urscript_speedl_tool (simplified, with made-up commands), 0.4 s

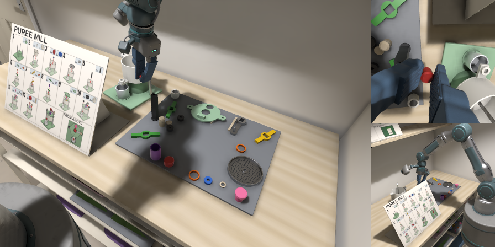R -121 371 621, -11 99 12, -68 -16 72, 14. Base. Camera 546, 4 68 73, 100 -6 0

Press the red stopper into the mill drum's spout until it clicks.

speedl(in_tool([-0.005, 0.233, -0.003, 0.00, 0.08, -0.48]), a=5)
rq_move(227)
set_base([0.000, 0.000, 0.000])
